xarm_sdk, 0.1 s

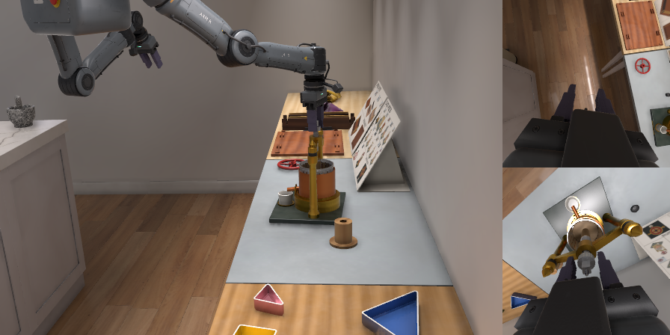R 619 -329 299, 1 -1 -100, 97 26 0, 43. L 529 402 476, 52 17 -84, 30 -95 0, 40. Base. Camera -842 -1476 758, 67 67 -30, 69 -72 -5
right.set_servo_cartesian([619.2, -329.4, 298.9, 179.8, 0.6, 105.2])
right.set_gripper_position(387)
left.set_servo_cartesian([529.0, 401.7, 476.1, -179.8, -32.8, 17.5])
left.set_gripper_position(361)
base.move(0.0, 0.0, 0.0)

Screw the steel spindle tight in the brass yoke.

right.set_servo_cartesian([619.2, -329.4, 299.9, 179.9, 0.2, 131.2])
left.set_servo_cartesian([529.1, 401.5, 476.1, -179.8, -32.8, 17.5])
base.move(0.3, 0.0, 0.0)
